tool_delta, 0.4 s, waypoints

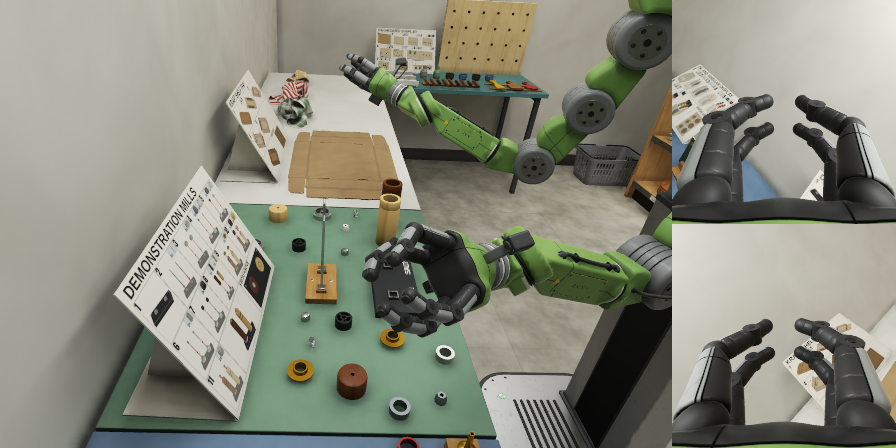R 51 285 1299, -79 -27 55, 34 56 76, 23, tips 18 -19 147, 18 20 147, -18 20 147, -18 -19 147. L 70 285 352, -77 -28 -58, -37 -55 75, 23, tips 18 19 146, 18 -20 146, -18 -20 146, -18 19 146. Base. Camera 1480, 2 52 85, 100 -5 0

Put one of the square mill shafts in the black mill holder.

R423554473500500500499t500500500i500500500m500500500r500500500 L423446473500500500499i500500500m500500500r500500500 B500500500
